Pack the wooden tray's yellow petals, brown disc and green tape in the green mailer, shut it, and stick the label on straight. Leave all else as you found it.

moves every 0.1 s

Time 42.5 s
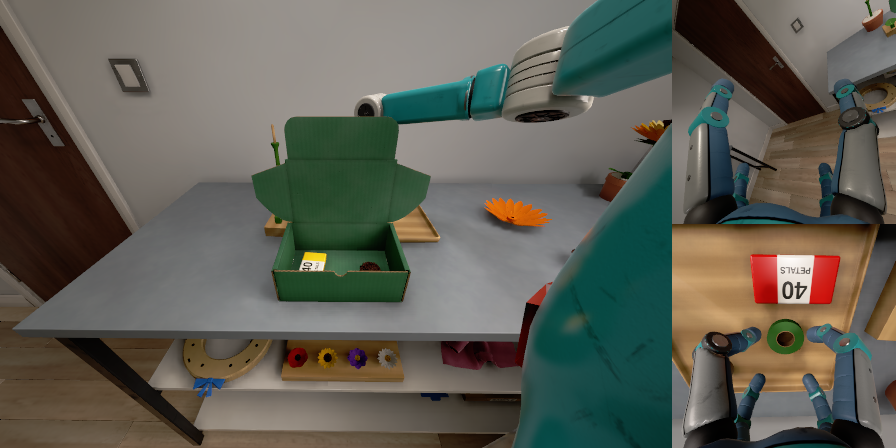C534 R521571390498600505431495572068t500459623i541500623m500541623r459500623e573502339 L393496169458518589590494543126t500573623i573500623m500427623r427500623e468536121 E456534

hold
R500499500
R499503500
R499508500499500500500
R499514501
R498518501499500499500
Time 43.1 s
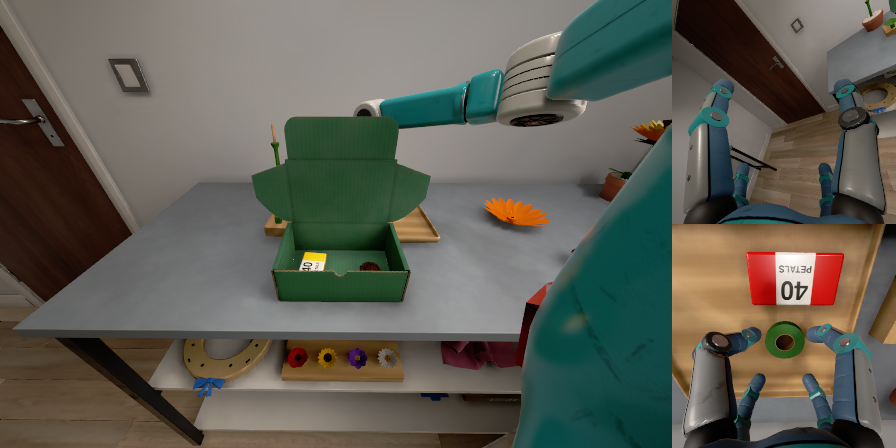C534 R521575391499600504431496572068t500459623i541500623m500541623r459500623e571504338 L393496169458518589590494543126t500573623i573500623m500427623r427500623e468536121 E456534

R498518501499500499500
R499516500499500500500t500505500i495500500m500495500r505500500
R501513500
R501509500t500505500i495500500r505500500
Rt500505500i495500500m500495500r505500500
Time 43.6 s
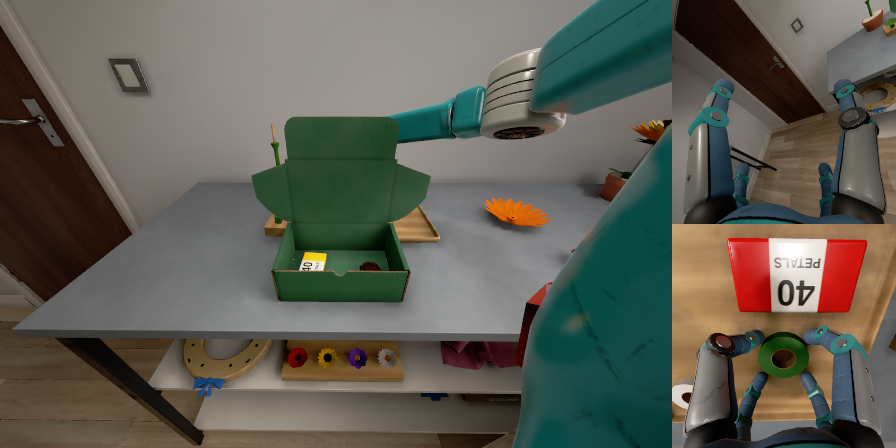C534 R520584391499600502431498572060t500464623i537500623m500537623r463500623e565508337 L393496169458518589590494543126t500573623i573500623m500427623r427500623e468536121 E456534

R500500499t500505500i494500500m500495500r505500500
Rt500505500m500495500r505500500
Rt500505500i495500500m500495500r505500500
Rt500505500i494500500m500495500r505500500
Rt500500499i497500500m500501500r501500500
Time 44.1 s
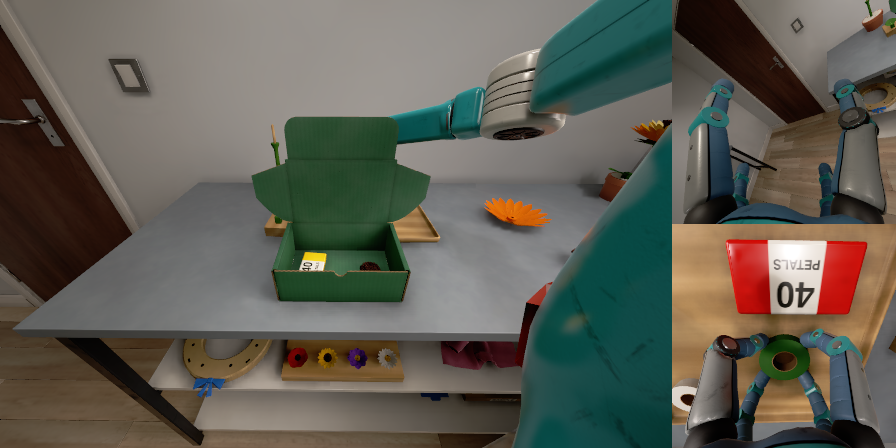C534 R520584391499600502431498572050t500469623i532500624m500532623r469500624e565508337 L393496169458518589590494543126t500573623i573500623m500427623r427500623e468536121 E456534

Rt500504498i494500498m500495498r506500498
Rt500507497i489500496m500489496r511500496
Rt500510497i486500495m500485495r515500495
Rm500486496
R501498500
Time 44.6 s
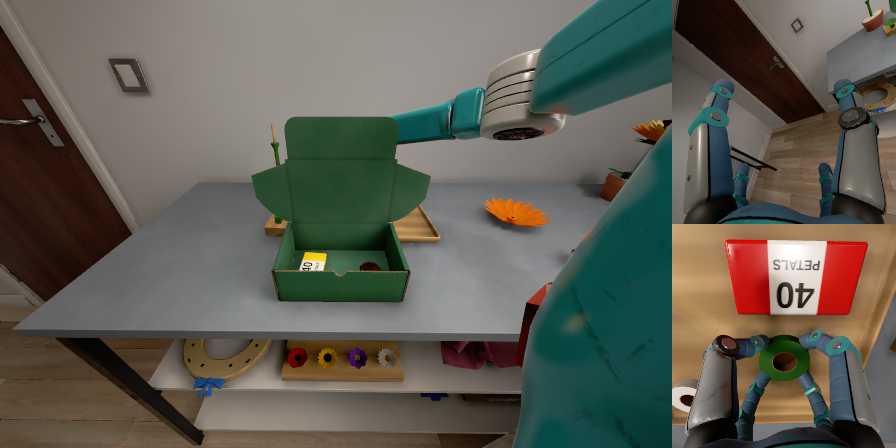C534 R520584391499600502431498572047t500470622i530500623m500531622r470500623e565508337 L393496169458518589590494543126t500573623i573500623m500427623r427500623e468536121 E456534

R500493500
R500485500
R499473500502500501500
R499464500505500502500e521482505
R499456499508500503500
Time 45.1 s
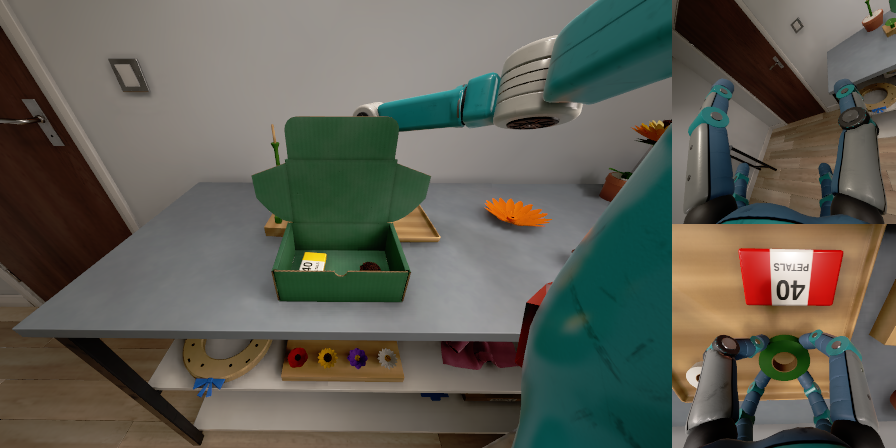C534 R520574391498600506431494572047t500470622i530500623m500531622r470500623e571503338 L393496169458518589590494543126t500573623i573500623m500427623r427500623e468536121 E456534

R497449498512500504500
R496448498515500505500
R495447498515500506500
R495448497511500505500
R495448496507500503500
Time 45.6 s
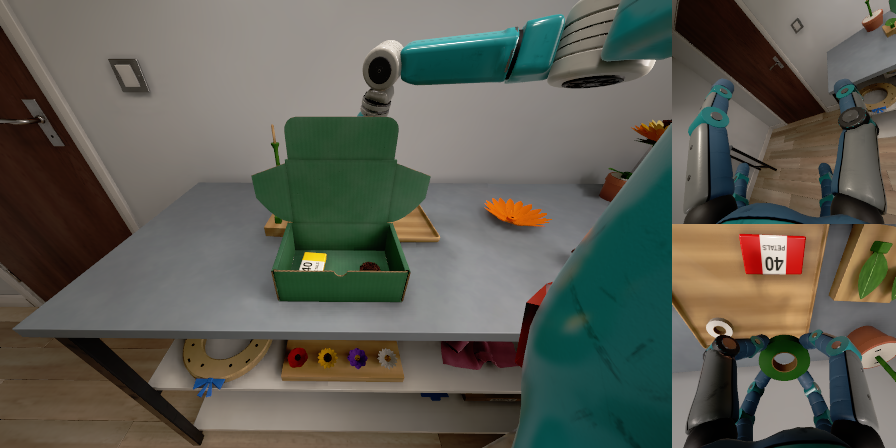C534 R518545391489595530433471568047t500470622i530500623m500531622r470500623e586490338 L393496169458518589590494543126t500573623i573500623m500427623r427500623e467536121 E456534

R494448495504500502500
R494448493
R494448490
R495449486
R496452481499499501500
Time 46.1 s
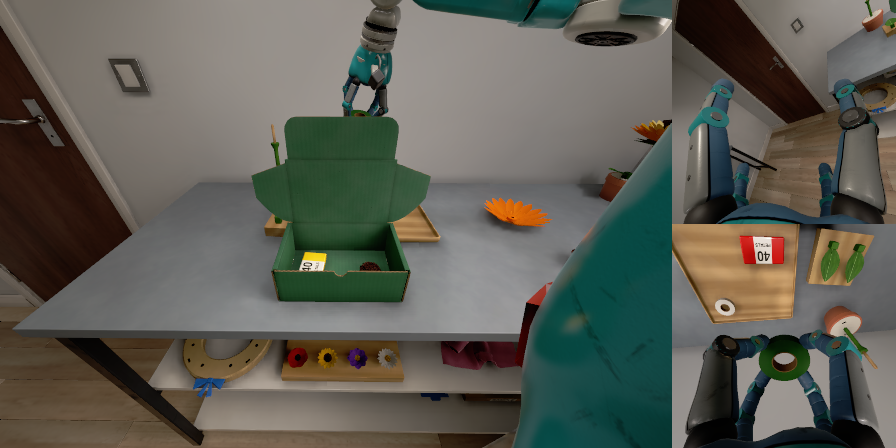C534 R515520387488593534433467567047t500470622i530500623m500531622r470500623e587479340 L393496169458518589590494543126t500573623i573500623m500427623r427500623e468536121 E456534

R498455474498499501500
R500462466498500501500
R501471459498500500500e507483498
R502483453497500500500e509487496
R503493450497500501500e510491495
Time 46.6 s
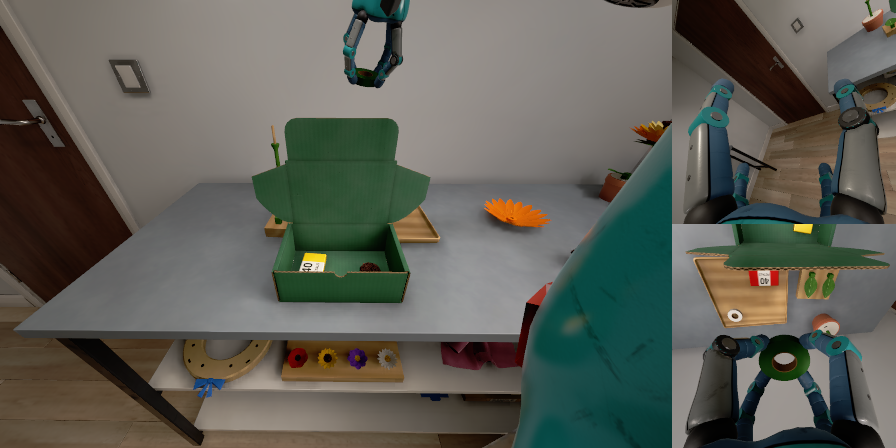C534 R514500366486594531433468567047t500470622i530500623m500531622r470500623e590470339 L393497169458518589590494543126t500573623i573500623m500427623r427500623e468536121 E456534

R503504450497500501500e510495495
R502512451496499500500e507499497
R500521453496499501500e503508499
R497527458497500501500e497515501
R492533464497500501500
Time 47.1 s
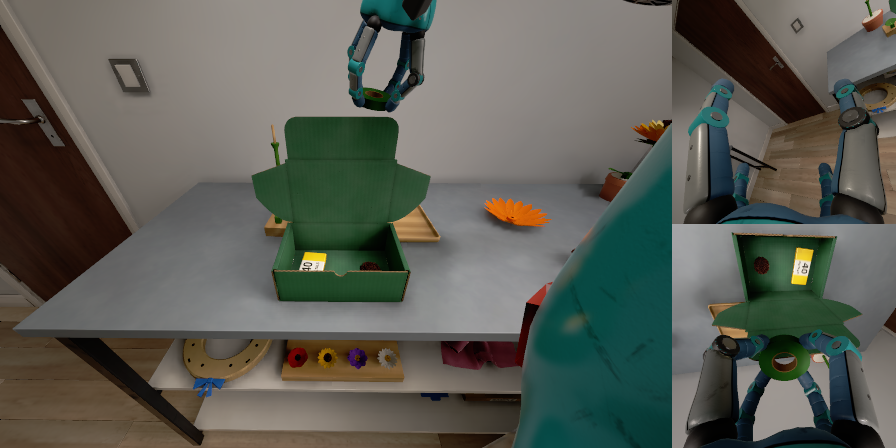C534 R514508340484595526433471568047t500470622i530500623m500531622r470500623e592472338 L393496169458518589590494543126t500573623i573500623m500427623r427500623e468536121 E456534

R488538470497499502500
R483541479
R480543487497500500500
R476544494495500498500
R475544500493500496500
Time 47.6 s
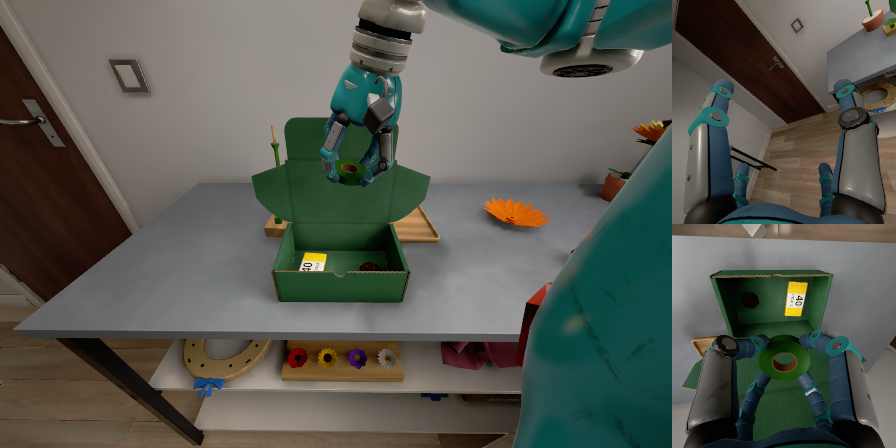C534 R504532329484597519433475570047t500470622i530500623m500531622r470500623e581491340 L393497169458518589590494543126t500573623i573500623m500427623r427500623e468536121 E456534

R474544505491500493500
R476542508491500491500
R479540508492499492500
R484536507494500494500
R490525505497500497500
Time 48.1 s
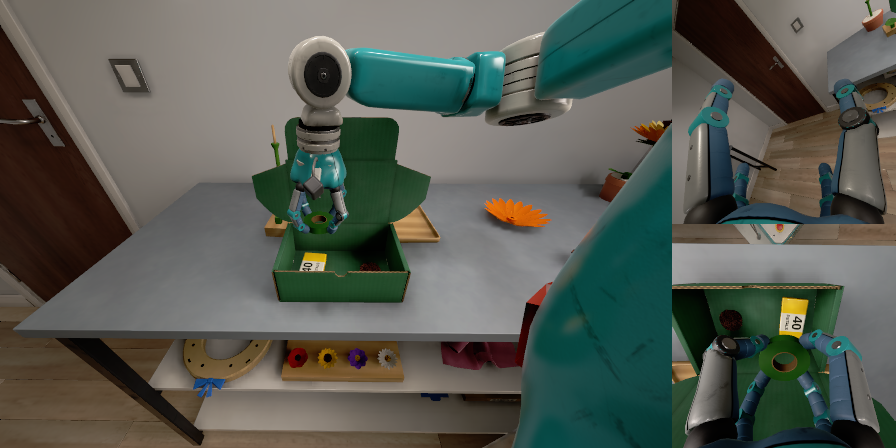C534 R492556332498600504431496572047t500470622i530500623m500531622r470500623e565504339 L393497169458518589590494543126t500573623i573500623m500427623r427500623e468536121 E456534

R495514503499500499500
R499506501
R500500500500500500500
hold
hold
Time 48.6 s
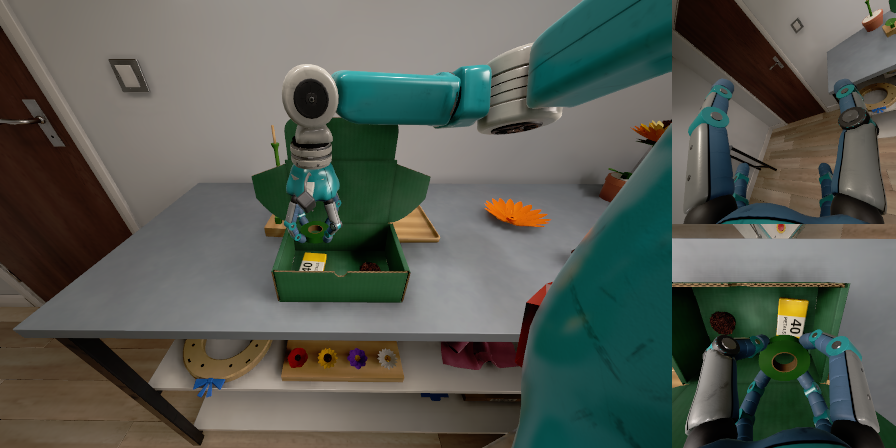C534 R491560333499600503431497572047t500470622i530500623m500531622r470500623e563506338 L393497169458518589590494543126t500573623i573500623m500427623r427500623e468536121 E456534

R500505499
R499514499
R499526500
R500535500
R500533500
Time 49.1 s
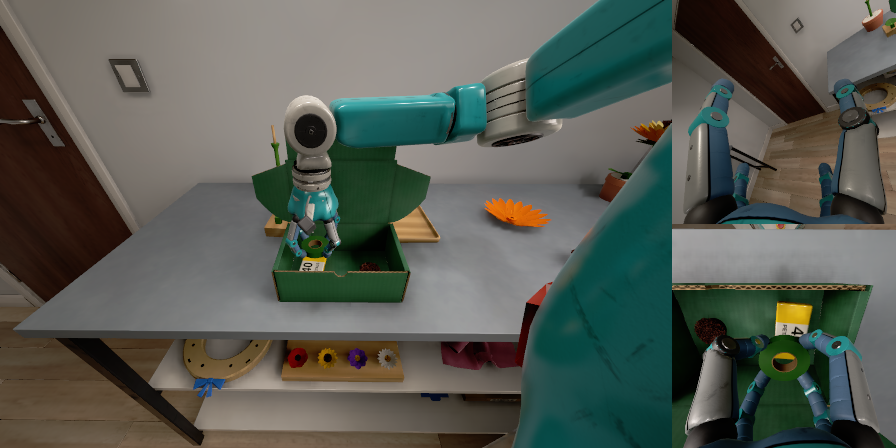C534 R491571333499600503431497572047t500470622i530500623m500531622r470500623e563511336 L393497169458518589590494543126t500573623i573500623m500427623r427500623e468536121 E456534

R500526499
R500518499
R500513499t500506499i490500498m499490498r511500497
R501506500t500502499i497500499m500497499r504500499
R501500500t500499500i501500500m500501500r499500500
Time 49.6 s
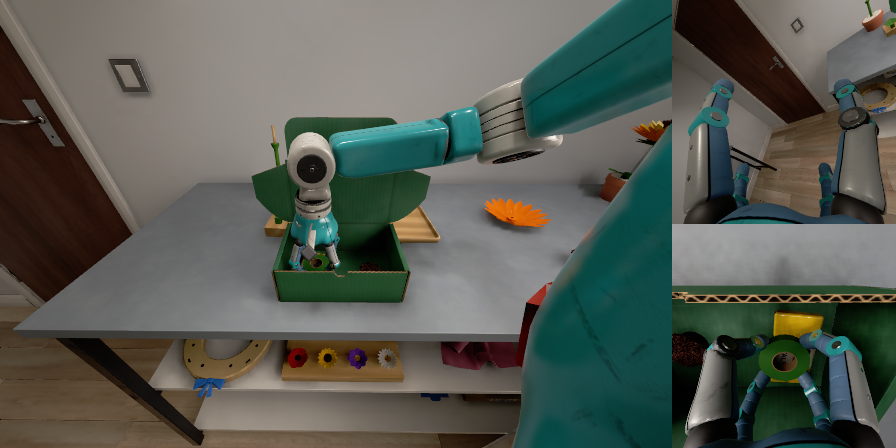C534 R491581333499600503431497572048t500470623i531500623m500531623r470500623e562515333 L393497169458518589590494543126t500573623i573500623m500427623r427500623e468536121 E456534

Rt500498500i502500500m500502500r498500500
Rt500497500i503500500m500503500r497500500
R500498500t500496500i504500500m500504500r496500500
Rt500492500i507500500m500507500r492500500
hold
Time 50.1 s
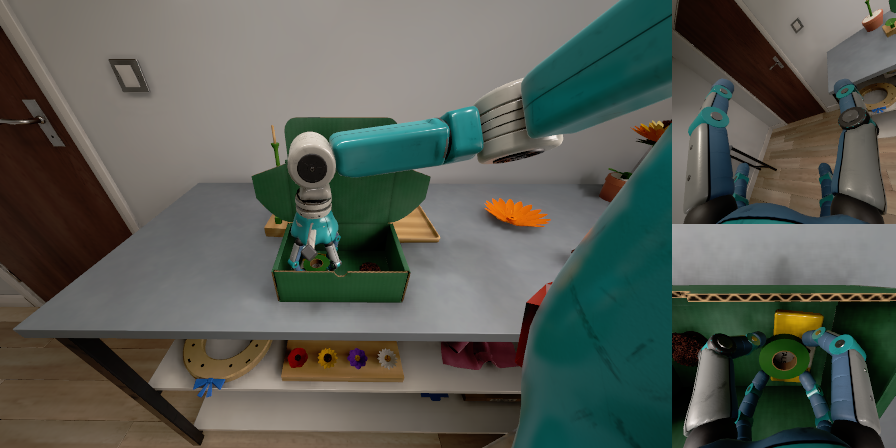C534 R491580333499600503431497572058t500464623i536500623m500536623r465500623e562515333 L393497169458518589590494543126t500573623i573500623m500427623r427500623e468536121 E456534

Ri505500500
hold
R500497500 Lt500498501i497500501m500503501r503500501
R500492500r499500500 Lt500490503i485500504m500515504r515500504
R500485500 Lt500495500i495500500m500505500r505500500
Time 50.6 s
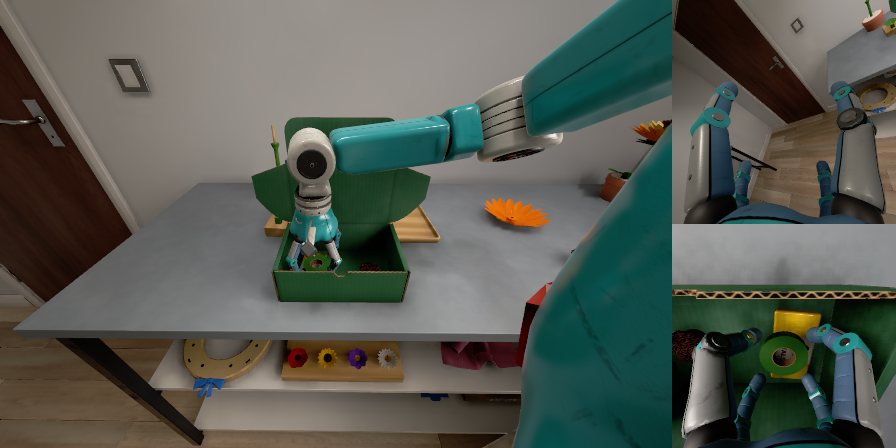C534 R490578333499600503431497572066t500460623i540500623m500540623r460500623e563515334 L393497169458518589590494543120t500567625i566500625m500434625r434500625e468536121 E456534

R501477500 Li498500499m500502499r502500499
R501468500 Lt500500498i501500498m500499498r499500498
R500459500 Lt500498499i499500499m500501499r501500499
R500452500501500501500t500501500i497500500m500498500r503500500 Lt500497499i497500499m500503499r503500499
R501450499503500503500t500505500i492500499m500492499r508500499 Lt500495500i497500500m500503500r503500500
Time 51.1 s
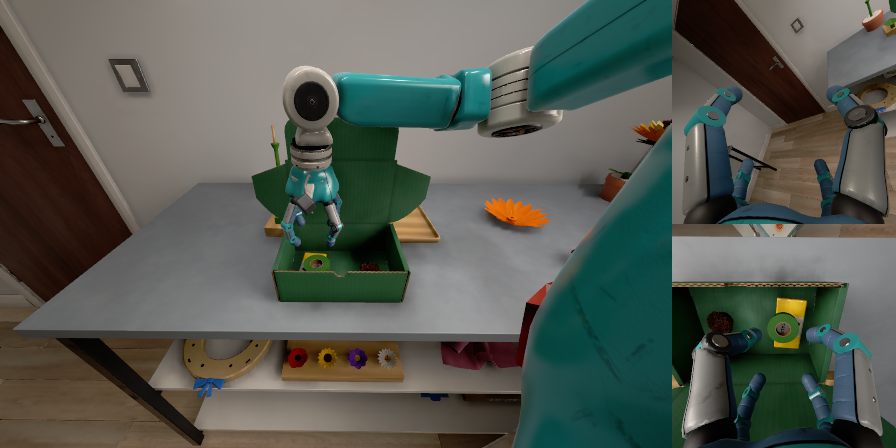C534 R491557333497600504431495572065t500460623i539500623m500539623r461500623e564507338 L393497169458518589590494543114t500564623i563500623m500437623r437500623e468536121 E456534

R501450499504500505500t500500501i499500500m500499500r501500500e506477510 Li496500500m500504500r504500500
R501450500504500506500t500504499i494500499m500494499r506500499e505477509 Lt500496500i496500500m500504500r504500500
R501449500505500505500t500501500i499500500m500500501r501500500e503477508 Lt500494500i496500500m500504500r504500500
R501450499505500505500t500505499i493500499m500494499r507500499e501478507 Lt500497500i496500500m500504500r504500500
R500450499505500505500t500500501i500500501m500501501r500500501e500477507 Lt500492500i496500500m500504500r504500500
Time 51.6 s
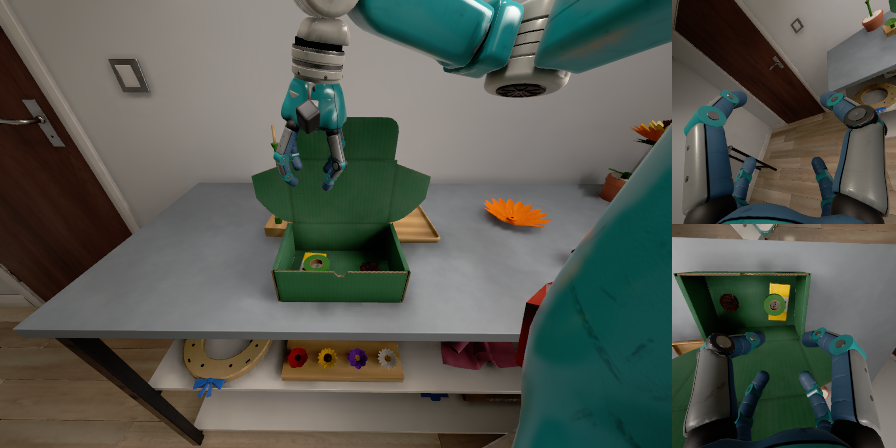C534 R491530333487598514432481571055t500465622i533500622m500533622r467500622e566494342 L393496169458518589590494543102t500557623i558500623m500442623r442500623e468536121 E456534

R501450500505500505500t500504499i495500499m500495499r505500499e500472507 Lt500496500i496500500m500504500r504500500
R501451500504500505500t500500501i500500501m500501501r499500501e503464507 Lt500493500i496500500m500504500r504500500
R500457499504500505500t500504499i494500499m500495499r505500499e502469505 Lt500495500i496500500m500504500r504500500
R500464499503500504500t500500501i502500501m500501501r498500501e501478503 Lt500493500i490500500m500510500r510500500
R501475500502500502500e502484502 Lt500500501i492500500m500508500r508500500
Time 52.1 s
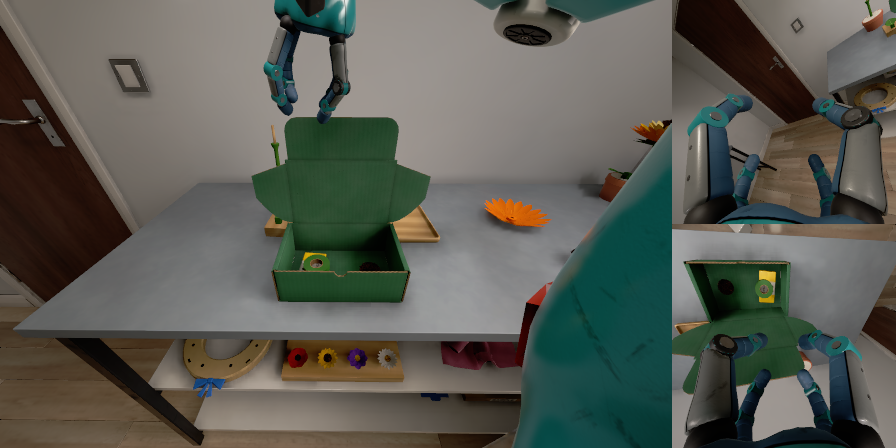C534 R491507333478595521434470569051t500467623i531500623m500531623r469500623e567479346 L393497169458518589590494543084t500547623i550500623m500450623r450500623e468536121 E456534

R500485501501500501500e501488501 Lt500505500i499500500m500501500r501500500
R500494500r499500500 Lt500501500i497500500m500503500r503500500
hold
Lt500496500
R500499499 Lt500496500
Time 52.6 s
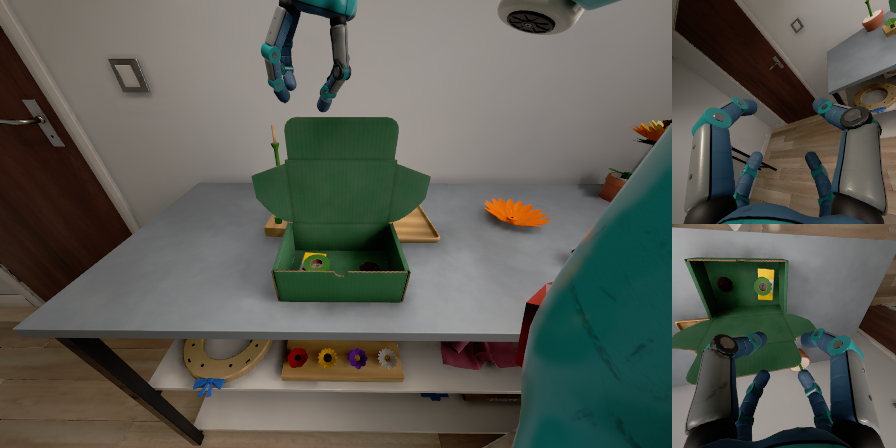C534 R491505333478595521434469569053t500467623i533500623m500533623r467500623e567476346 L393496169458518589590494543081t500548623i546500623m500454623r454500623e468536121 E456534

Lt500492500i488500499m500512499r512500499
Lt500499500i499500500m500501500r501500500
Lt500499500
L501498499
hold
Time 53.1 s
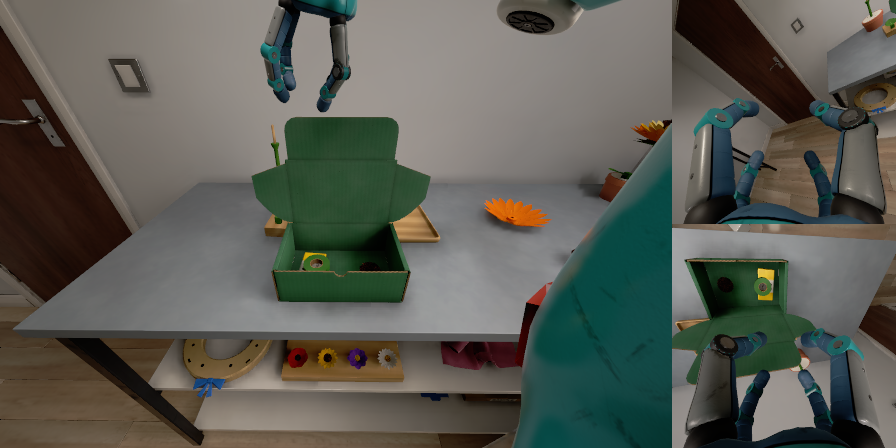C534 R491505333478595521434469569053t500467623i533500623m500533623r467500623e567476346 L393496168458518589590494543075t500545623i544500623m500456623r456500623e468536121 E456534

hold
L500499500
B500500496
B499500488
B499500475
R502498499 L501498499 B499499464
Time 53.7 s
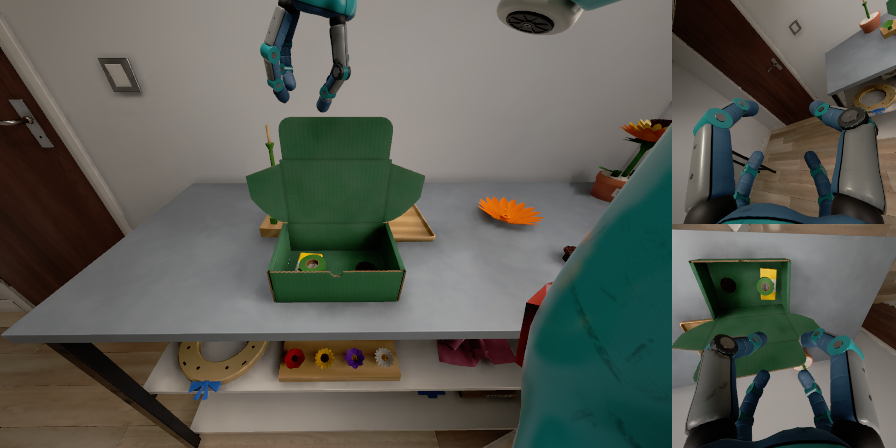C534 R491505333478595521434470569053t500467623i533500623m500533623r467500623e567476346 L393496168458518589590494543076t500545623i544500623m500456623r456500623e468536121 E456534

R502499500 L500499501 B498499455
B498498445
B498498437
R501498500 B497497432
B497496427
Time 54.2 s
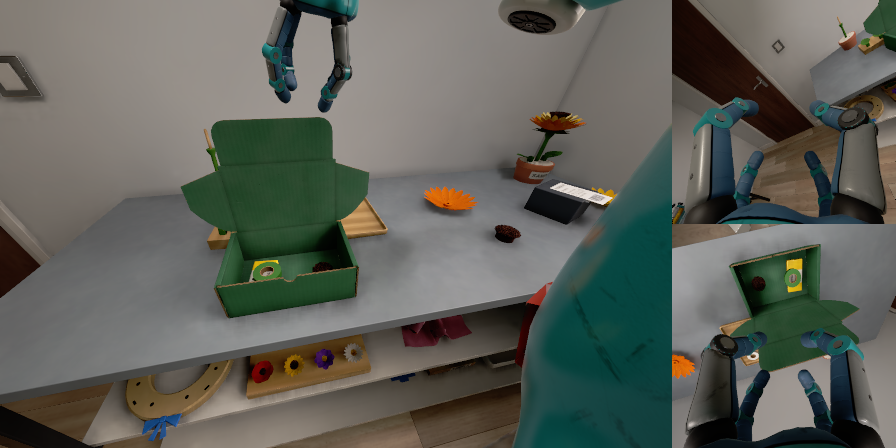C534 R491505333478595521434469569053t500467623i533500623m500533623r467500623e567476346 L393496169458518589590494543076t500545623i544500623m500456623r456500623e467536121 E456534

B497495421
L500499501 B497494418
B497493415
B496492416
B495491421
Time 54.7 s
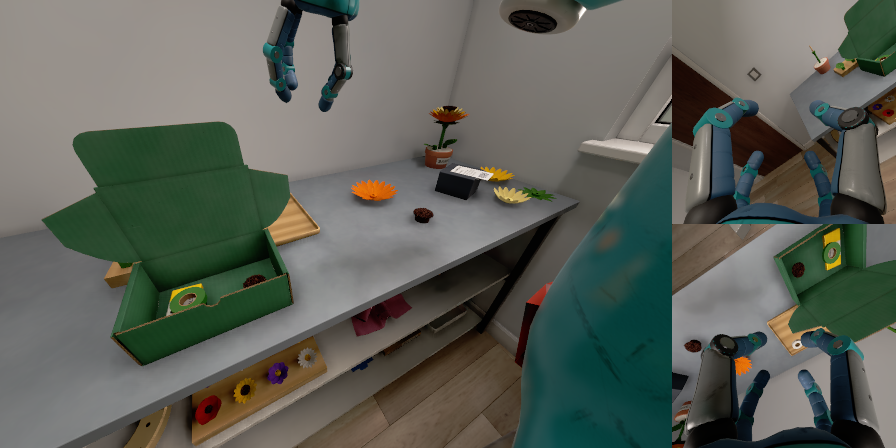C534 R491505333478595521434469569053t500467623i533500623m500533623r467500623e568476346 L393496169458518589590494543076t500545623i544500623m500456623r456500623e467536121 E456534

B494489425
B494487428
B494486434
B495485441
B495484450
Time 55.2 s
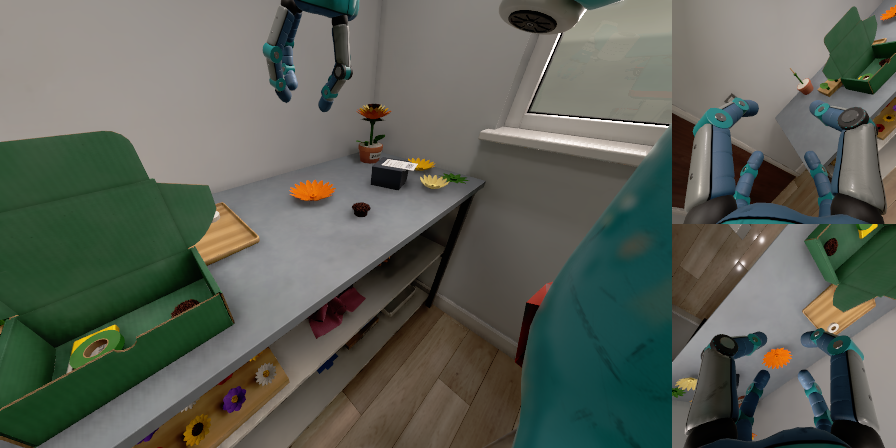C534 R491505333478595521434469569053t500467623i533500623m500533623r467500623e567476346 L393496169458518589590494543076t500545623i544500623m500456623r456500623e467536121 E456534

B495483460
R499499500 B496482469
L501498499 B498481478
hold
L500499500
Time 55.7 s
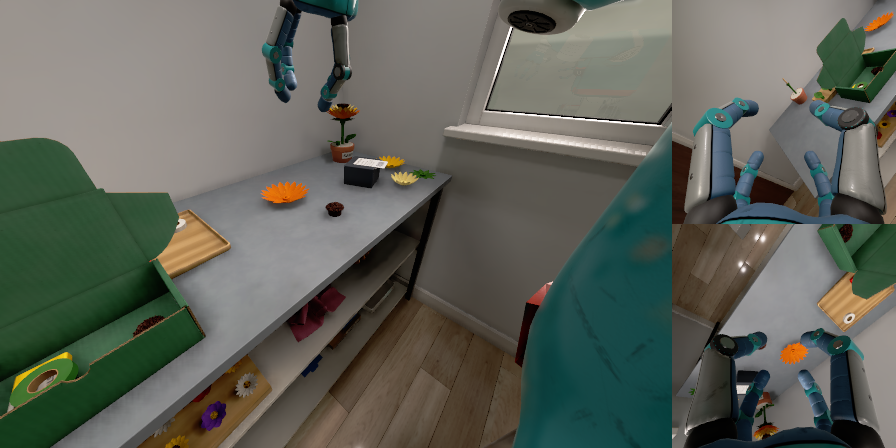C534 R491505333478595521434470569053t500467623i533500623m500533623r467500623e567476345 L393496169458518589590494543076t500545623i544500623m500456623r456500623e468536121 E456534

hold
L501499498
hold
R499499500
hold
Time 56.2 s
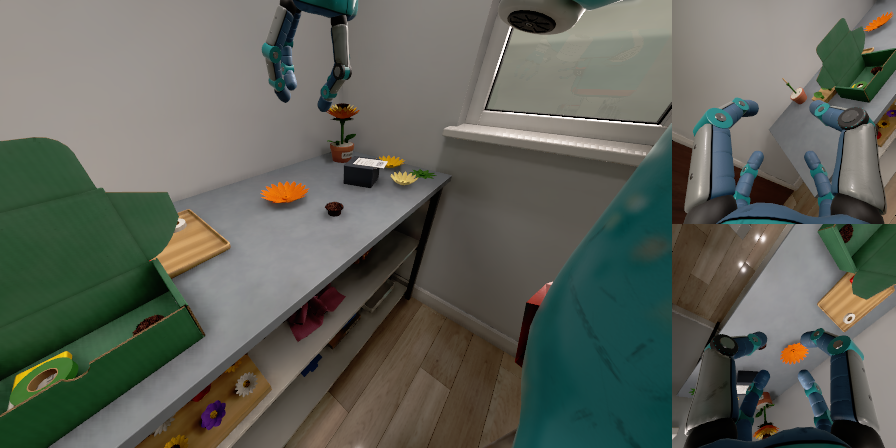C534 R491505333478595521434470569053t500467623i533500623m500533623r467500623e567476346 L393496168458518589590494543076t500545623i544500623m500456623r456500623e468536121 E456534

hold
B500500500
R500502500e500504500 L500502500e499504501
R501509499e500512500 L501509499e498513503
R500517499e499521500 L501517499e499520504
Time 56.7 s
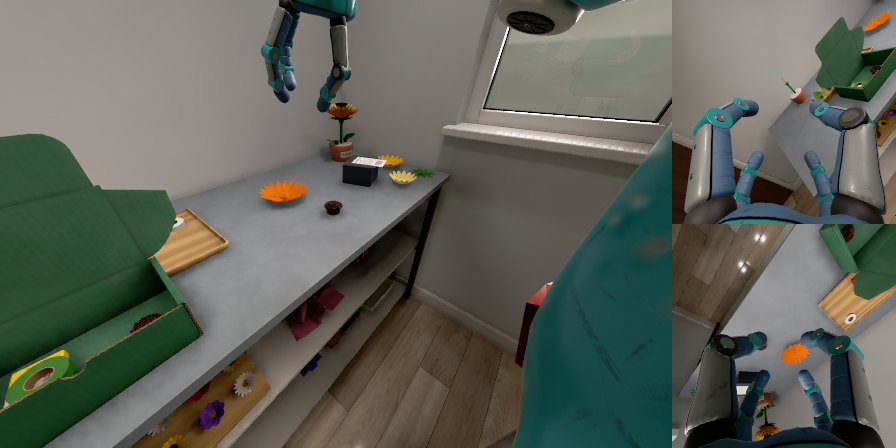C534 R491505333478595521434469569053t500467623i533500623m500533623r467500623e567476346 L393496168458518589590494543076t500545623i544500623m500456623r456500623e467537122 E456534

R499523500e499525500 L500522500e500524505
R499524500e499525500 L500524500e501524506
R500521500e500522500 L500521499e500522505
R500515500e499519501 L501516499e498520501
R500507500e498513501 L501508499e496515497
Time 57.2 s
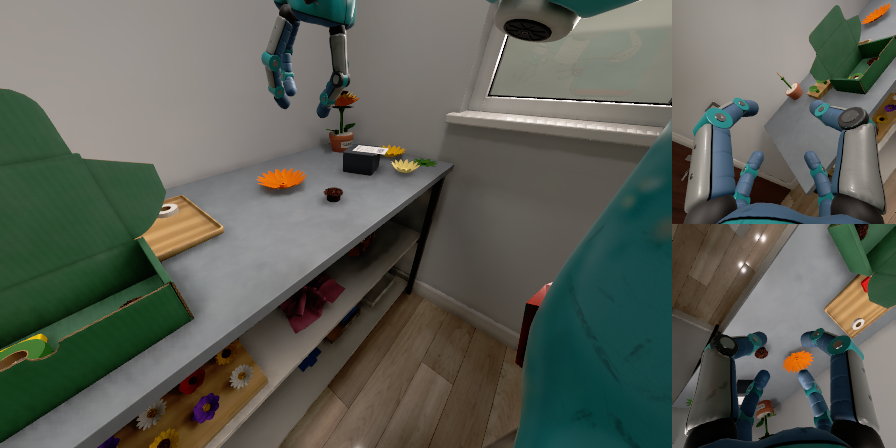C534 R490506333478595521434469569053t500467623i533500623m500533623r467500623e567477346 L393497168458518589590494543076t500545623i544500623m500456623r456500623e467538124 E456534

Le497506498
L500498500
hold
hold
hold
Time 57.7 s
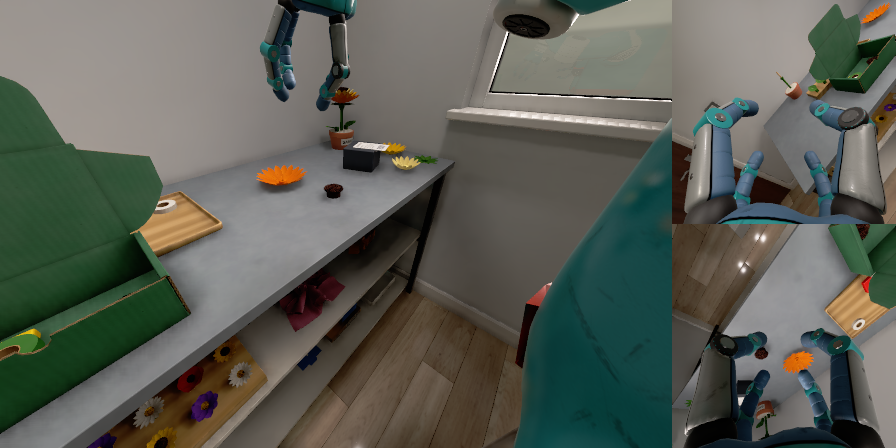C534 R490504333478595521434469569053t500467623i533500623m500533623r467500623e566477346 L393496168458518589590494543076t500545623i544500623m500456623r456500623e466537123 E456534

R500499499 E511499
E536496
E569491
E601487
E623485
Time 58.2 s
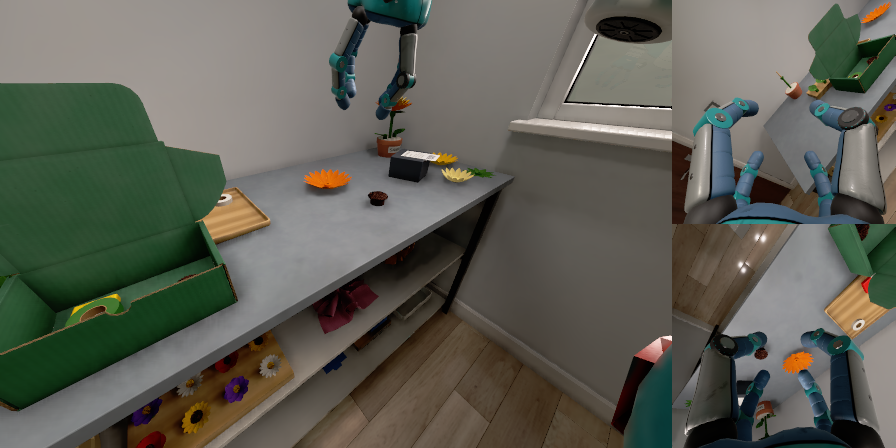C532 R517505332484595526453469583053t500467623i533500623m500533623r467500623e593477326 L382497196481518597598494520076t500545623i544500623m500456623r456500623e442538134 E470532

R501499500 L500499500 E631484
R501499499 E623485
R501499499 E602487
L500499500 E569491
hold
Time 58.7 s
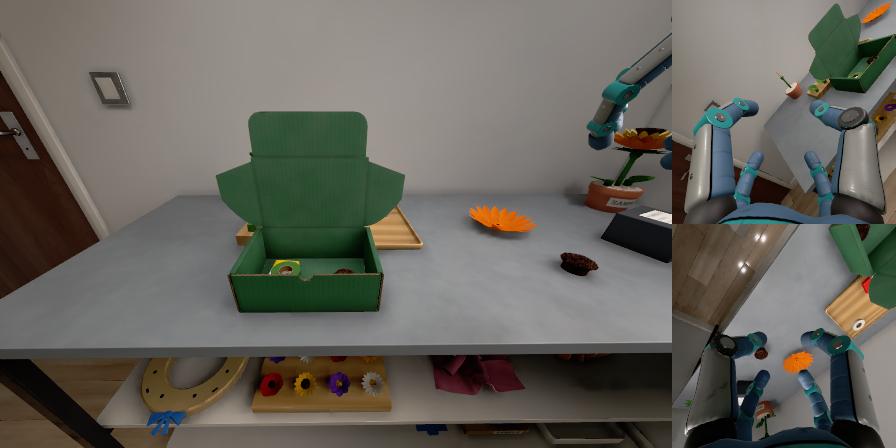C528 R575507302502595530509469595053t500467623i533500623m500533623r467500623e634479253 L386499269540518590591494460076t500545623i544500623m500456623r456500623e399540184 E505528

hold
hold
hold
hold
hold
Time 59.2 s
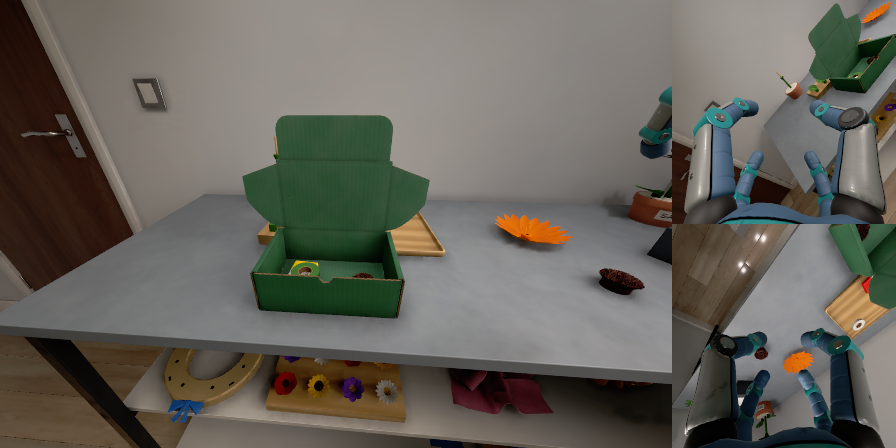C528 R579507298503595530514469594053t500467623i533500623m500533623r467500623e635479246 L388499275545518588589494455076t500545623i544500623m500456623r456500623e397540189 E508527

L500498500
R497498502500496499500 L500494504501501497500
R494497506499492499500t500502500i498500500m500498500r501500500e497495506 L501489510503502493500t500499500i498500500m500502500r502500500
R490495512498485498500t500501500i499500500m500499500 L501480519505503487500i499500500m500501500r501500500
R486493517497477497500t500501500i499500500m500499500 L501471527507504482500
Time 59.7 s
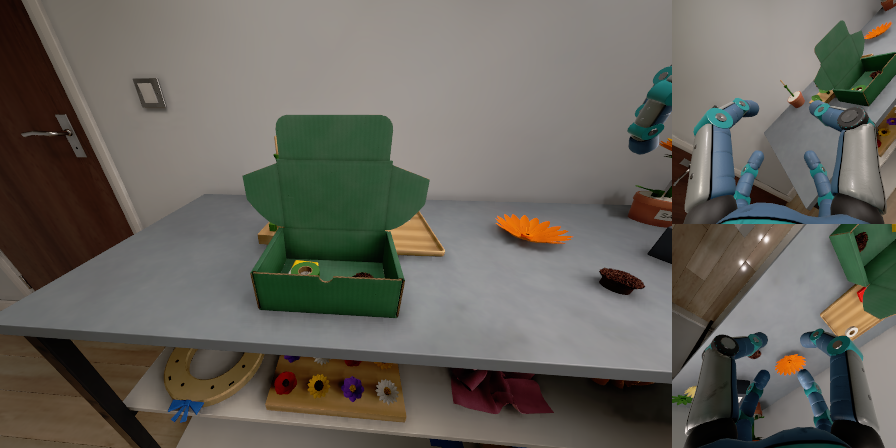C528 R576506301501596529501471596051t500468623i532500623m500532623r468500623e633478249 L389493280549509587587486452074t500544623i543500623m500457623r457500623e393541195 E508527

R483492521497472497500t500501500r501500500 L503465532508507477500t500499500
R481492523497470497500i499500500m500499500 L504461533507509474500i499500500m500501500r501500500
R479493524498469497500t500505499i494500499m500494499r506500499 L504459533506509473500t500495499i493500499m500507499r507500499
R478493524499469498500t500501500i499500500m500499500r501500500 L503458532506510472500t500498500i498500500m500502500r502500500
R478495524499468498500t500504499i494500499m500494499r505500499 L503458531505512472500t500494499i491500499m500509499r509500499
